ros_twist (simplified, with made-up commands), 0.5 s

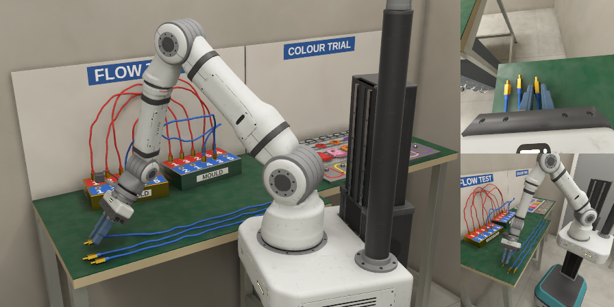R 515 -260 836, 63 18 -76, 28 -96 0, 14. Base. Camera 451 1033 1532, -22 -91 -35, -97 24 -2

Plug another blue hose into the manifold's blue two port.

twist: {linear: {x: 0.004, y: -0.121, z: 0.083}, angular: {x: -0.30, y: 0.62, z: 0.11}}
gripper: {position: 0.000}
cmd_vel: {linear: {x: 0.000, y: 0.000}, angular: {z: 0.000}}
